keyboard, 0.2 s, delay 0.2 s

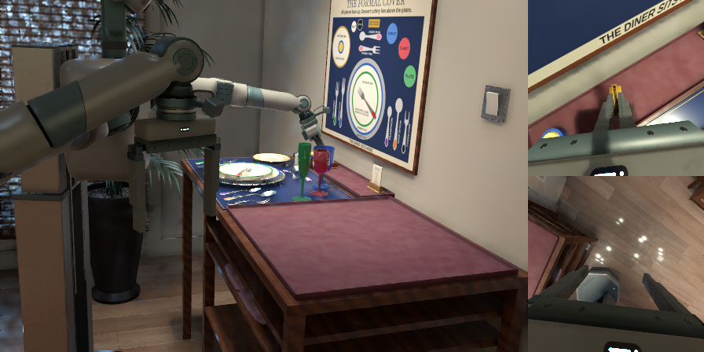R -135 310 885, 0 100 0, -75 0 -67, 128. L 282 503 2152, 50 87 -5, -10 0 -99, 11. Base. Camera 532, 1 26 97, 100 -4 0

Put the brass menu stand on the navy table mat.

L> a4 r26 s10 e4 x11
